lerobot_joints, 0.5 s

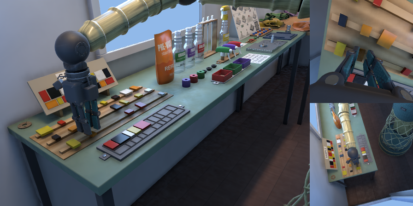R joints 99 25 70 80 101 75 -96, 865 -63 45, 0 0 -100, -52 -85 0, 24. Torso joints 579. Camera 607 585 414, 8 -90 -43, -100 -5 -7
{"j1.pos": 99.1, "j2.pos": 25.0, "j3.pos": 69.6, "j4.pos": 80.5, "j5.pos": 100.9, "j6.pos": 75.3, "j7.pos": -95.8, "grip.pos": 21, "t1.pos": 579.2}

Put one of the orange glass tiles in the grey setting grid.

{"j1.pos": 98.4, "j2.pos": 24.8, "j3.pos": 69.2, "j4.pos": 80.2, "j5.pos": 100.4, "j6.pos": 74.6, "j7.pos": -95.7, "grip.pos": 21, "t1.pos": 579.2}
